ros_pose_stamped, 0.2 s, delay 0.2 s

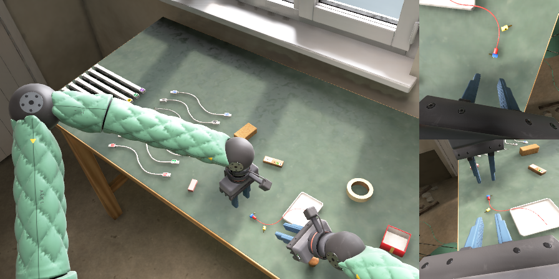R 601 -72 62, 22 78 -58, 96 -26 2, 24. L 653 86 45, -1 0 -100, -95 31 1, 36. Camera 87 -253 1071, 53 39 -75, 49 -86 -10
right_pose: {position: {x: 0.6010, y: -0.0725, z: 0.0622}, orientation: {x: -0.705, y: -0.543, z: -0.367, w: 0.271}}
right_gripper: {position: 0.0244}
left_pose: {position: {x: 0.6529, y: 0.0862, z: 0.0447}, orientation: {x: 0.587, y: -0.809, z: -0.002, w: 0.001}}
left_gripper: {position: 0.0360}

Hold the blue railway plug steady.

right_pose: {position: {x: 0.6007, y: -0.0685, z: 0.0559}, orientation: {x: -0.713, y: -0.526, z: -0.373, w: 0.275}}
left_pose: {position: {x: 0.6525, y: 0.0862, z: 0.0394}, orientation: {x: 0.591, y: -0.807, z: 0.001, w: 0.003}}
